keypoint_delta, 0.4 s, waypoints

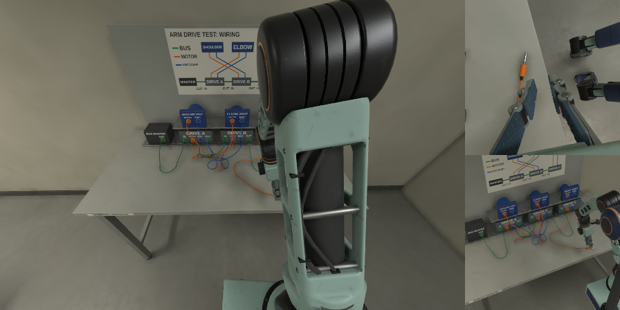R 179 562 389, 25 96 -9, 0 -10 -100, 24. Base. Camera 664, 0 67 74, 100 0 0

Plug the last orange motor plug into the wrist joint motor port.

R522535475527492487497501502 B500500500
